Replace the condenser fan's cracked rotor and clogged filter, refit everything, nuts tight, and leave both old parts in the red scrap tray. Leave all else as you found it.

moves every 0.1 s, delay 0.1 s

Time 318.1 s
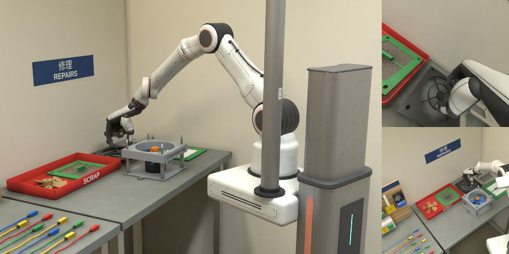C513 R421644757497600502410496544033t521529677i522604678m509562606r486557594l470556585e518527683

R503510501i500495500
R502510501t500505500i500494500
R502508500t500504500i500494500
R501506500t500504500i500494500
R501503500t500504500i500494500
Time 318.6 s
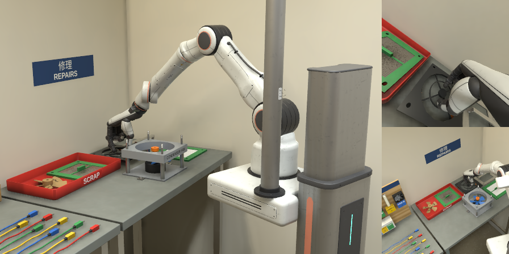C513 R422649757497600502410496544021t521537677i521596678m509562606r486557594l470556585e517529684

Rt500504500i500494500
Rt500504500i500494500
Rt500504500i500498500
Rt500504500
Rt500504499i501494498m500500499
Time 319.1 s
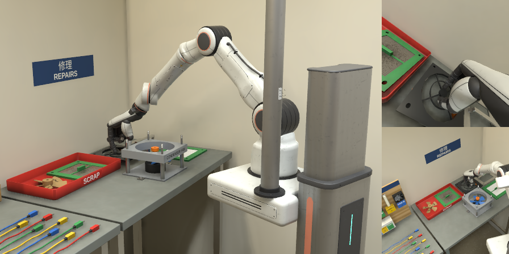C513 R422650757497600502410496544013t521542677i522591679m509562606r486557594l470556585e517530684

Rt501508498i502487497m500500496r500500496l500501497
Rt501513496i502482495m500499495l501500496
Rt501514496m500500495r500500496l501501496
Rt501516496m500500495r500500496l501501496
R501497499m500500496r500500496
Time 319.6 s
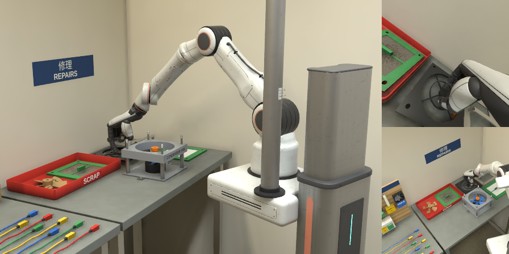C513 R422650757497600502410496544012t521542677i522588678m509562600r486557589l470556580e517530684

R501493499m500500496r500501496l500501497
R501486500m500500496r500501496l500501497
R501477500
R501468500m500500496r499501496l500501497
R501457499m500500496l500501497
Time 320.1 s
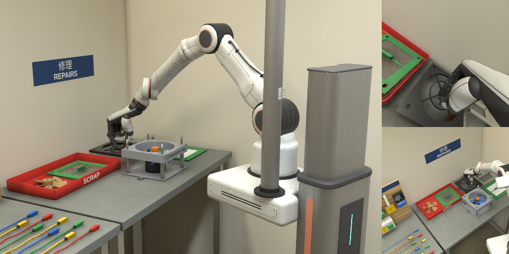C513 R422641757496600502410496544012t521542677i522588678m509562594r486558583l470558575e520526682

R502449499
R503446498m500501497r500502498l500501498
R505447496
R508448492
R513453486m500501499r499502499
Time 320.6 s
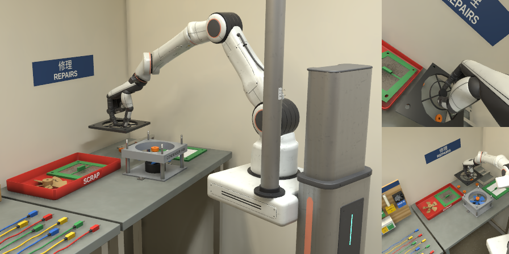C513 R423613756496600502410495544012t521542677i522588678m509563589r486560580l469560572e527516674

R519465478
R525480471
R530494465
R534504461
R535511460
